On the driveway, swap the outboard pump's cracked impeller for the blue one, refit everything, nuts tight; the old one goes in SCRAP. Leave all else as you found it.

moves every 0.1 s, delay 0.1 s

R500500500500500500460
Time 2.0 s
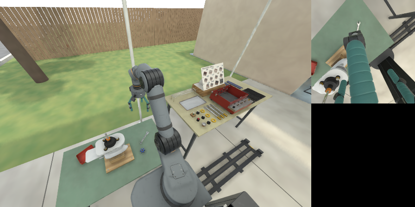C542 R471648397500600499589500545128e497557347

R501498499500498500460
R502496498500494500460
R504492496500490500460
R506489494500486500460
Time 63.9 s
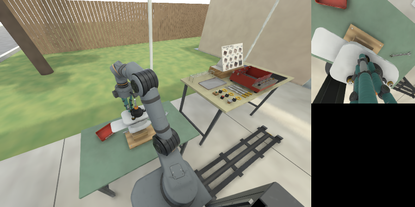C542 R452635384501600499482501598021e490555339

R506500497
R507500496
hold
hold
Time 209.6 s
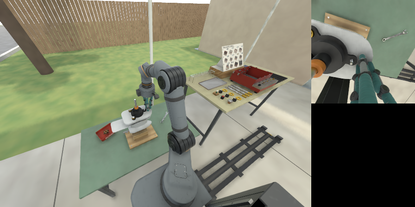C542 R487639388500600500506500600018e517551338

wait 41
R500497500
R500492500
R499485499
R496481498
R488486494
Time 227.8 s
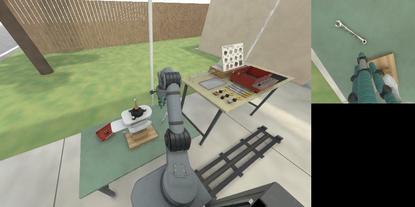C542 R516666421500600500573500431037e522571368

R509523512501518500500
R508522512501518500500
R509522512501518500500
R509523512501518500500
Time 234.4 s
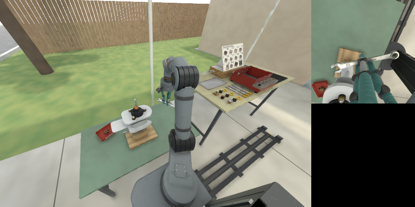C542 R521632396500600501600500498021e529549337

R496490493499481499500
R496491493500481500500
R496492493500482500500
R495492493499482500500
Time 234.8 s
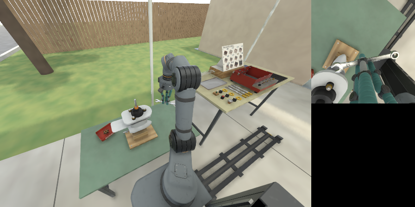C542 R519628393500600500596500526021e529548334

R494493493499481500500
R493494492500481500500
R493494492500482500500
R493495492500482500500
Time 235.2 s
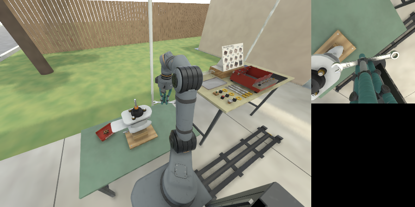C542 R516625389500600500585500553021e529548332

R493496492500482500500
R492496491500482500500
R492496491499482500500
R491498491499482500500
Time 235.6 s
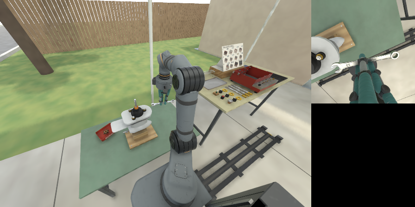C542 R513623386500600500567500574021e529547329

R491498492500481500500
R490498490500482500500
R487498486500482500500
R483498483500482500500
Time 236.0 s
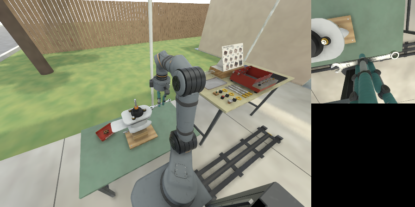C542 R507623380500600500540500592021e529546325

R481498481499482500500
R480499481499482500500
R480500481500481500500
R480500480500481500500e502498492
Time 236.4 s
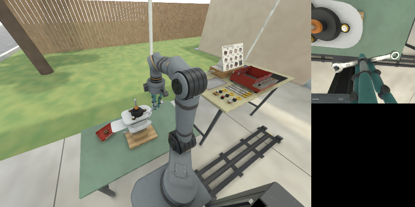C542 R500622372500600500517500599021e527545320

R480500480499482501500
R481501481499482501500
R481502481499482500500
R482502482500483500500
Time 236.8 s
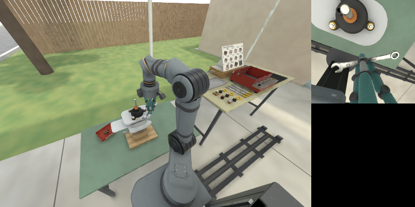C542 R491623364500600500488500599021e527545317

R489501489500489500500
hold
hold
hold
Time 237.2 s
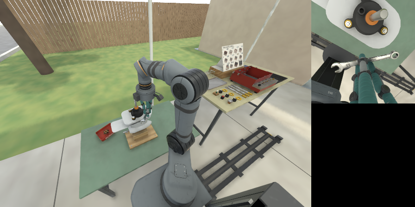C542 R488623361500600500479500598021e527545317

R493501493500492500500
R485502486500484500500
R482502483500482500500
R482502483500482500500
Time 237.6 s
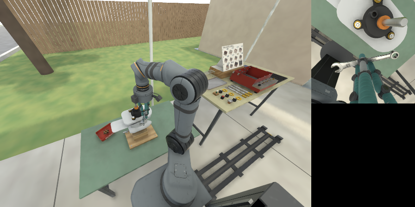C542 R483624356500600500461500592021e526545316

R483503483500482501500
R483504483500481501500
R483505484499481500500
R483506485499483500500
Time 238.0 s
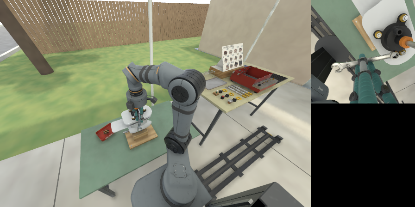C542 R475626348500600500434500575021e524545315

R483510486500488500500
R486514489500493500500
R492515495
R499513502
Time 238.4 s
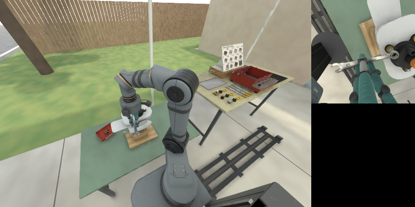C542 R470632345501600500427501568021e520545316

R502507503500500501500
hold
R500500500
hold
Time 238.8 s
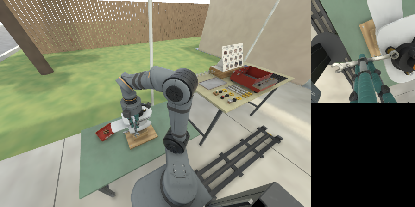C542 R470633346500600500427500568021e520545316

hold
R500502500
R499504500
R500504500
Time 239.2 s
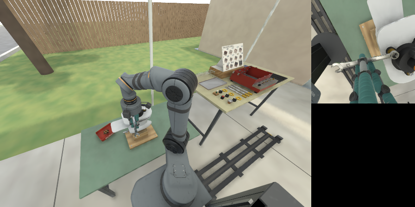C542 R470635345500600500427500568021e519545316

hold
R501500501
R500501502
hold
